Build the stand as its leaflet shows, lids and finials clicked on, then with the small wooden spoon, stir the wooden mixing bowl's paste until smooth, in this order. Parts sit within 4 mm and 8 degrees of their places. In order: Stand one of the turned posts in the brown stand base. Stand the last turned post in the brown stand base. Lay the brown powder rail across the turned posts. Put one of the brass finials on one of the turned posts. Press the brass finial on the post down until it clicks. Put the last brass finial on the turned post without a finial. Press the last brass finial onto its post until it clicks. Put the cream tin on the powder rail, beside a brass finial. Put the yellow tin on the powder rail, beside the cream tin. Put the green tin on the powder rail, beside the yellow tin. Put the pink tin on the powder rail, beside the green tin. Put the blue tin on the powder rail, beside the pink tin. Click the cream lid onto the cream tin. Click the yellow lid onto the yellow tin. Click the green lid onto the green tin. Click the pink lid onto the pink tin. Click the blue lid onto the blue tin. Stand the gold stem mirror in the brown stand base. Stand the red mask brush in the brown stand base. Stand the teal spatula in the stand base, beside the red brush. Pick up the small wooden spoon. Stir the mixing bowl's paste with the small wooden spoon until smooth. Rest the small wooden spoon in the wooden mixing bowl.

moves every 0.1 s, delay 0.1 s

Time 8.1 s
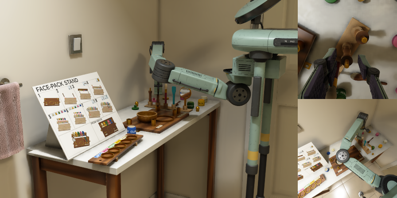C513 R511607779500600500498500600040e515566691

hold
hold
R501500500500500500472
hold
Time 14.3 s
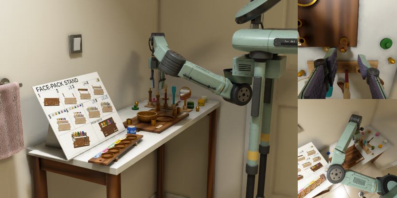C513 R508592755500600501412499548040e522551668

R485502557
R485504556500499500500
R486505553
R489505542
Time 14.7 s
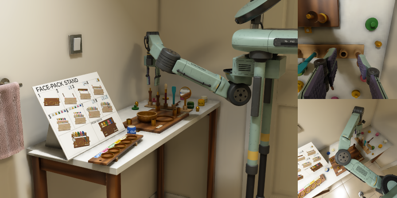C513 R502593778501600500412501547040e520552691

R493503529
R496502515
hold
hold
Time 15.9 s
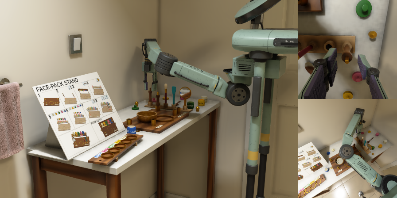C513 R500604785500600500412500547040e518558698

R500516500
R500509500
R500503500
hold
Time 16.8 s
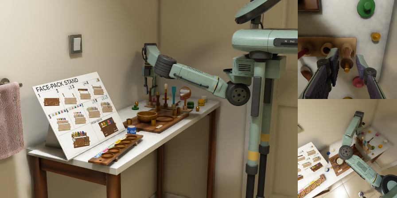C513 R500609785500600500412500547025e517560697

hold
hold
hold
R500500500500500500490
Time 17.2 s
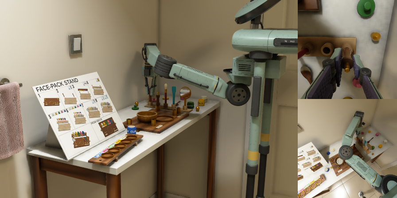C513 R500609785500600500412500547019e517560697

hold
R500495500
R500486500
R500475500
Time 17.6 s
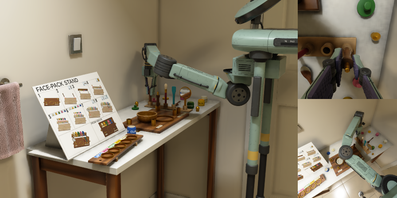C513 R500607785500600500412500547019e517559697

R500467500
R498468490
R494476472
R489486456
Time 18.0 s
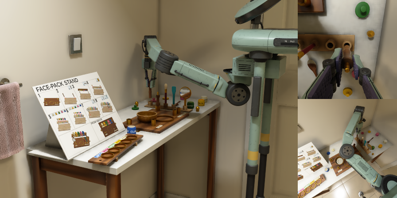C513 R500595783500600501412499547019e519553694

R487496447
R486502444
R486504443
R486503443
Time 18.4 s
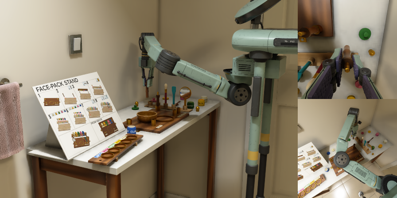C513 R494594761499600501412499547019e520554674

R487503444
R486503444e513503455
R487503446
R486504444
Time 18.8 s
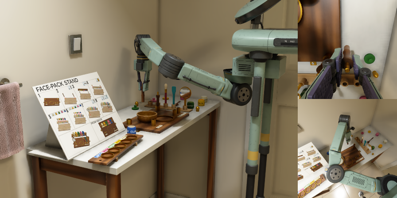C513 R489595739499600501412499547019e525555655

R486503444
R486503445
R487503445
R486504443
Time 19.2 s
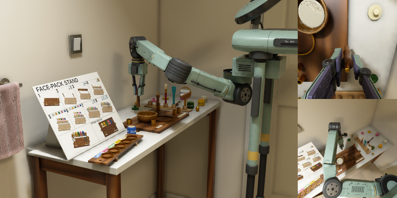C513 R483596716500600501412499547019e531559640

R486503444
R487503446
R487503448
R489502455
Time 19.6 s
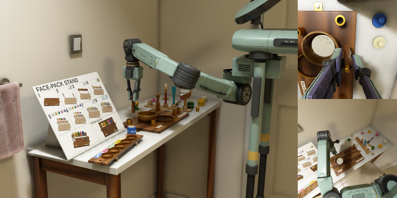C513 R477597693500600501412499547019e539562629

R492502467
R495501480
hold
R500500499
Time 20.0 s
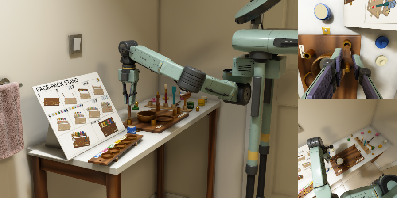C513 R474598681500600501412500547019e541564626

R500500500
hold
R500502500
R500506501
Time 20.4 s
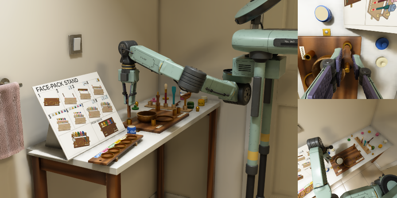C513 R474598681500600500412500547019e541564626

R500509501501500501500
R500510501e504500496
R500507500e504495498
hold
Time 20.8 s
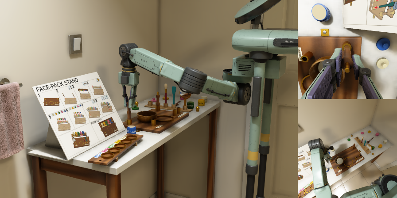C513 R474602681499600501412499547019e542564625

hold
R500500500
hold
R500503500
R500507500
R500511500
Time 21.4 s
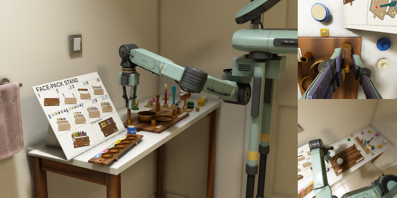C513 R474603681499600501412499547019e542564624

R500512500
R499509500500500500516
R499504500
R500501500
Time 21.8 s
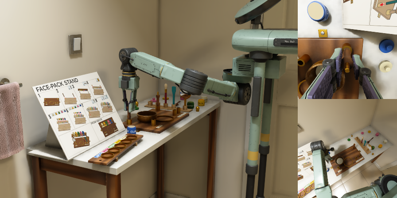C513 R474607681499600501412499547023e542566624

hold
hold
hold
R500495500
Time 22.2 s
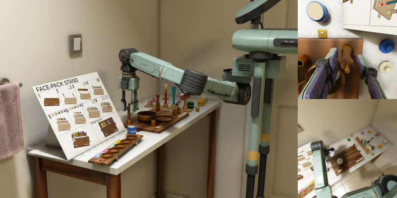C513 R474607681499600501412498547035e542566624

R500487500
R500479497500500500540
R499476493500500500540
R499483481500499500540
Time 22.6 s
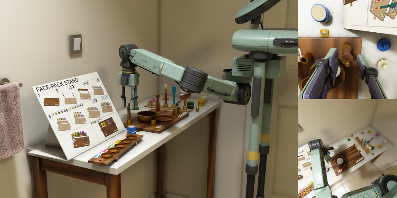C513 R474600680499600501412498547043e543563625

R497496464500498500540
R496506450500498500540
R495510446500498499534
R496511445499498499500e519500486
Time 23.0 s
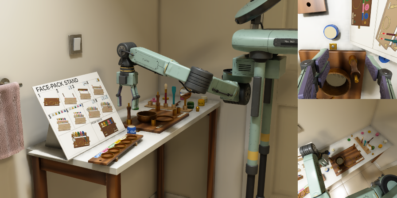C513 R473600662499600502411499545078e549564619

R496510446499498500500e521493488
R496509446499498500500e517496490
R495510445499498500500
R495511447499498500500
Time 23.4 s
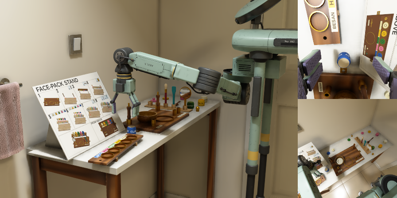C513 R471604640500600501410500543094e555564615

R495510445500497500500
R496510445
R496510447499498501500
R495510448499498501500
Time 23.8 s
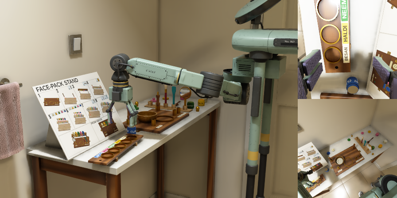C513 R469609618500600501408499540094e557567612

R495509449499498500500
R496508457499498500500
R497505470
R498503482
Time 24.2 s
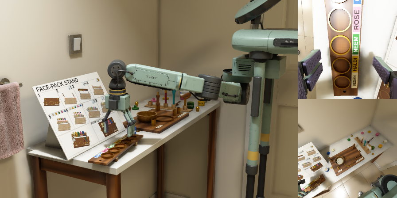C513 R468612600500600501407500537094e555569613

hold
R499501499499499500500
hold
hold
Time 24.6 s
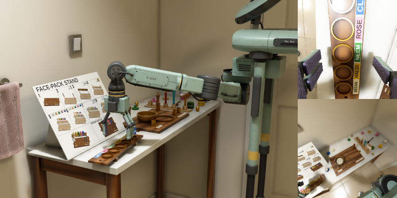C513 R467612598500600500407500537094e555569613

R500508501
R500516502
R501522502
R501522501
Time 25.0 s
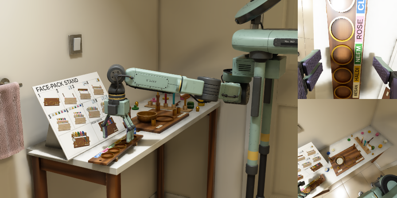C513 R467618599500600500407500537094e555572612

R500521500
R500518500500500500471
R499510500
R500503500
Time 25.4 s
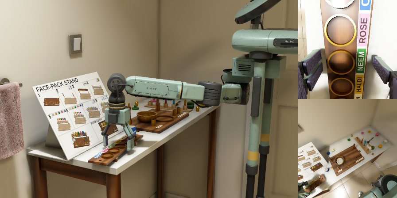C513 R467625599500600500407500537088e556575611

hold
hold
hold
hold
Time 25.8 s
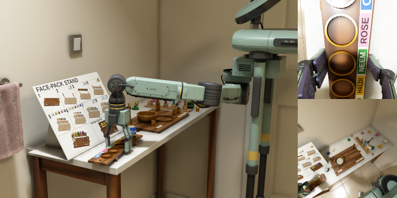C513 R467624599500600500407500537074e556575611

hold
R500499500
R500491501
R503481504
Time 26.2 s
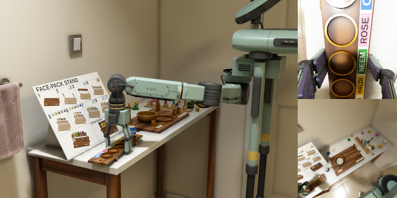C513 R467624599500600500407500537073e556575611

R510470514
R518464525
R522461532
R523460534
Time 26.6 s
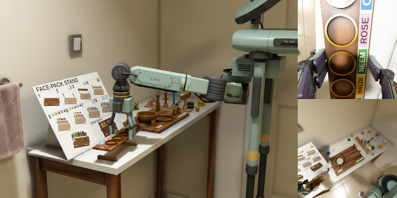C513 R473610607499600499407500537073e562568609

R524463538
R524468541501498499500
R520478536501490499500
R514486528501480500500
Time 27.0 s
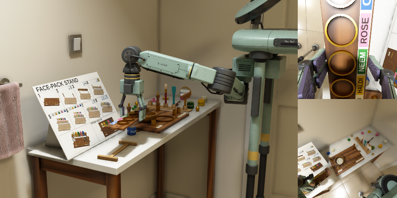C513 R483598623499600499405500531073e569560609

R511492522501470500500
R509493522501465500500
R509495523501463500500
R510497525500462500500e503494501
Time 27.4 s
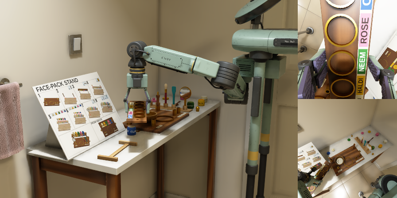C513 R487595632499600500401499485073e572555610

R511498526500463500500e502499500
R511498528501462500500e500500500
R511498529501462500500e498502500
R510498529501463500500e497499501
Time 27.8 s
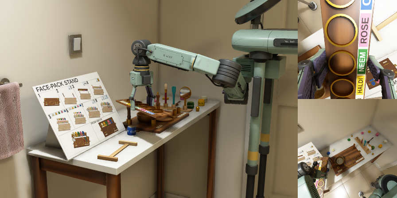C513 R491594643499600499423499437073e572555610

R511499529501462499500e497499502
R511498529500462499500e496499502
R511498529500462500500e494502502
R510498529500462500500e495499502
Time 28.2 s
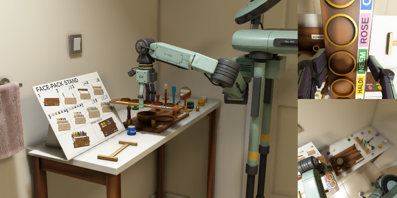C513 R495594655500600499466499406073e571555610

R511498529501462500500e493500503
R511498529501462500500e494498503
R511498529501462500500e491500504
R510498529500463500500e491498505
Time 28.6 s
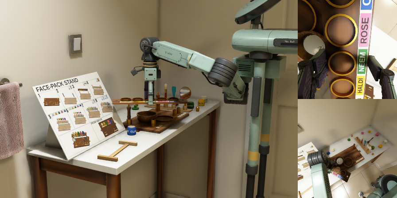C513 R500593667499600499520500402073e568554612

R510499528500463500500e489500505
R509499527500462500500e488500506
R506499524501462500500e487501506
R504499524501464500500e487499507
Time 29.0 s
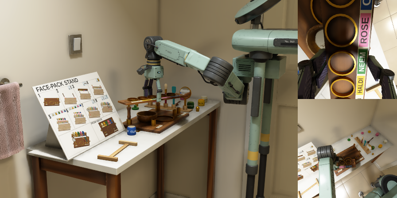C513 R503593678500600499567500426073e563554614

R501499531501470500500e478502511
R498500539500478500500e471499518
R490501548500488500500
R483501552
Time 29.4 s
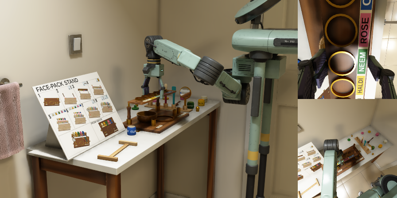C513 R502593693500600499588500452073e553553622

R478502550
R478503545
R482506533
R489507519
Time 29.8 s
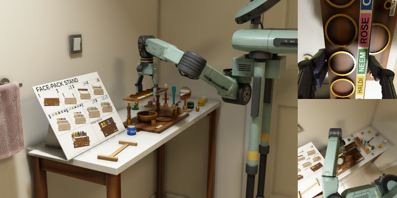C513 R494595712500600499588499452073e540549636

R495505508
hold
R500500500
hold
hold
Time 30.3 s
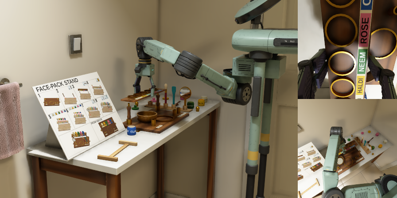C513 R493596714500600500588500452073e538550637

hold
R500503500
R500507500
R500510500501500500500
R500508500
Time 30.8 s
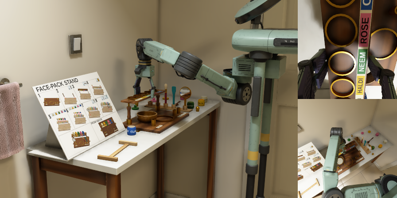C513 R493599714500600500588500452073e538551636

hold
R499501500
hold
hold
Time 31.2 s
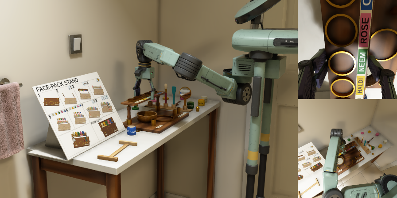C513 R493600714500600500588501452073e538552636

R500502500
R501505500
R501507500
R500507500500500500514
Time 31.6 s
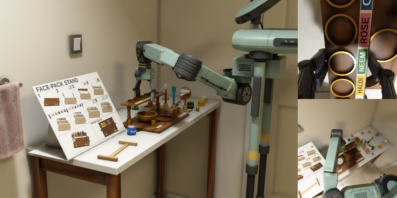C513 R493602714499600500588501452073e538552636

R500504500
hold
hold
R500500500
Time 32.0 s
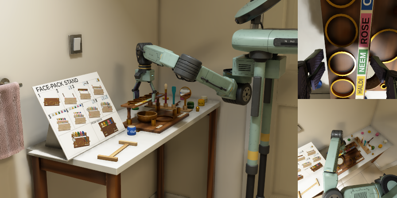C513 R493603714499600500588501452087e538553636

hold
R500499500
R500491500
R498482500
R486474499e496494510
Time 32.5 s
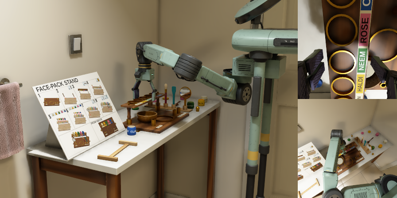C513 R493599714499600501588501452087e538551636

R473473499500501499460
R474481504500510499460
R484493510499521499460
R492501515499530499460
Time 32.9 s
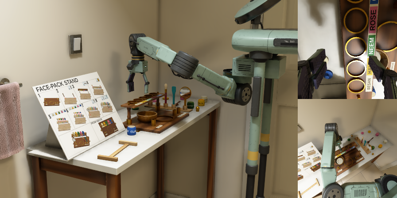C513 R484591715501600500580499440072e533551643

R496505518500535498500
R499506519500537498500
R500507520500537499500
R500507522500538499500
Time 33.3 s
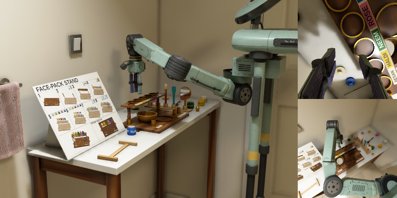C513 R483594723504600499541497409040e527556650

R500507522500537498500
R500507522500537498500
R500507521500537498500
R499507521500538498500e492500521
